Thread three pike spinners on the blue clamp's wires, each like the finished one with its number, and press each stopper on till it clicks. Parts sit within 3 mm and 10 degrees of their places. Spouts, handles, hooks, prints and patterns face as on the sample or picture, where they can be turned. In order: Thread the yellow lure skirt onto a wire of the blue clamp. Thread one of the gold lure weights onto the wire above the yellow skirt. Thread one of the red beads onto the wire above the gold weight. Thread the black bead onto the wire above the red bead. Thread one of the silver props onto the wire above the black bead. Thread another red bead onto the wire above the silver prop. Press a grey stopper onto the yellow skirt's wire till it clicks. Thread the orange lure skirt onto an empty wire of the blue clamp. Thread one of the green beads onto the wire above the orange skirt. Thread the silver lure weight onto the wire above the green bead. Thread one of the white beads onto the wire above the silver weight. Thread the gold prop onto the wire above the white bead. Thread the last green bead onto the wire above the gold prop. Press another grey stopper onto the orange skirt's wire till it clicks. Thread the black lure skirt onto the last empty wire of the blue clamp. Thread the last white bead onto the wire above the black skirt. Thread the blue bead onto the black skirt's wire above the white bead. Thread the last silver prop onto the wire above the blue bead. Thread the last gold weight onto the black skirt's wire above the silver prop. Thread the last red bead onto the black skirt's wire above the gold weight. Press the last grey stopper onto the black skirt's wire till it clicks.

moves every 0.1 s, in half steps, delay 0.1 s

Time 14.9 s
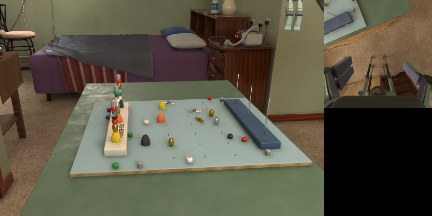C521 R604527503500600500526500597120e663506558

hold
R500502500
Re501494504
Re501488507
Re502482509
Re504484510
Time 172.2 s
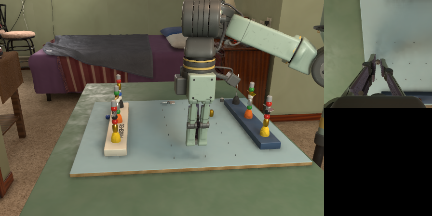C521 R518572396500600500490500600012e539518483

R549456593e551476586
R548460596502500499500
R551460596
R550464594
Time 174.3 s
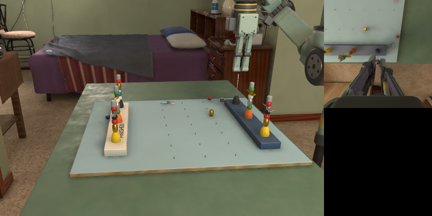C521 R557549468500600500490500600012e604514540

R500508500
R500510500
R500510500
R500510500
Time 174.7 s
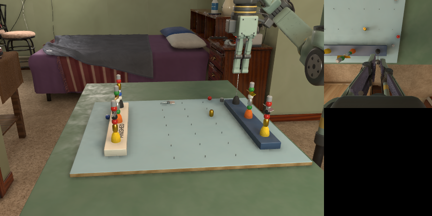C521 R557551468500600500490500600012e604515541

R500508500
hold
hold
hold
R500514500
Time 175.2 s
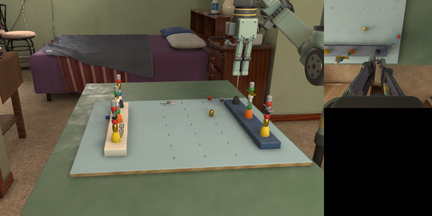C521 R557552468500600500490500600012e604516541

R500530500
R500548500e506520510
R500558500e506524510
R501554502e505522509
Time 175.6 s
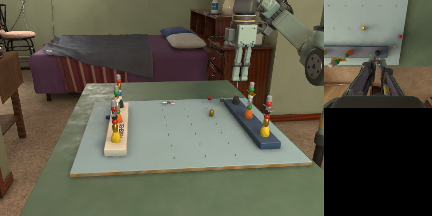C521 R557558468500600500490500600012e604518542

R500540500
R500528500
R500518500
R500510500
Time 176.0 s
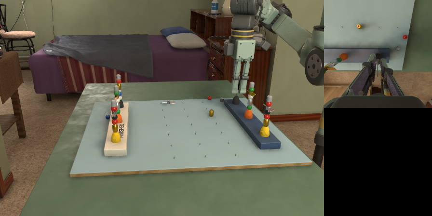C521 R557567469500600500490500600012e605522543

R500506500500500500512
hold
hold
hold
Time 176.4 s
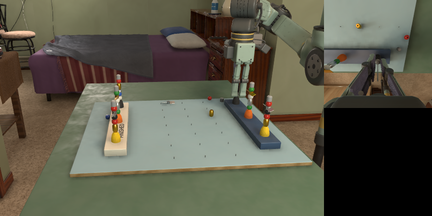C521 R557569469500600500490500600017e605523543

hold
hold
R497482500
R493462498
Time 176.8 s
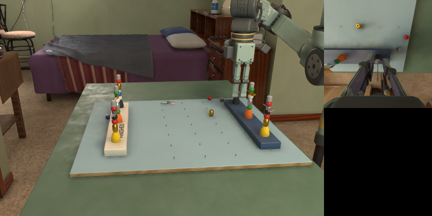C521 R557569469500600500490500600024e605523543

R471448494500500500497
R445446489500498500497
R423452485e440462470
R409460481498498501500e436464466
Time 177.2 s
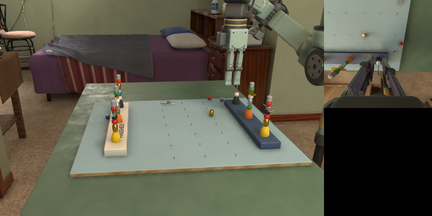C521 R549558467501600500489500599021e599518541

R399464479500498503500
R399472479501496502500
R399478479
R395478477500496503500
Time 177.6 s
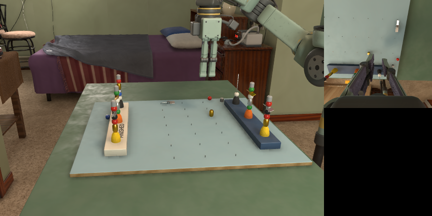C521 R528551463501600500487500599021e584512533

R397482478
R394486478500498503500e433490447
R392488477501496502500e433492441
R392490477e434496436
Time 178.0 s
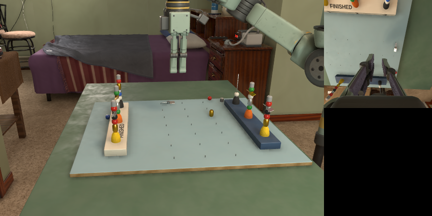C521 R507547458501600500486500599021e569510522

R394494478500496503500e435502434
R392496480
R395500480500498503500
R394504478501496502500
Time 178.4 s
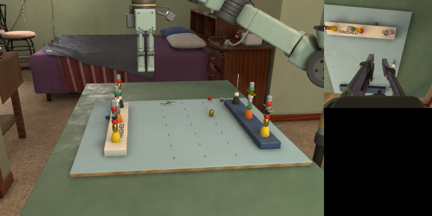C521 R485545454501600499483501599021e555510508

R394510478
R394516478500496503500
R409526481
R429536485501498504500
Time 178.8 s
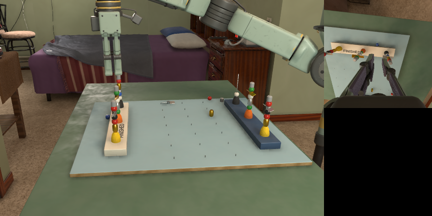C521 R463547449501600499481501598021e542513488

R457552493
R480566499
R494578502
R498578501
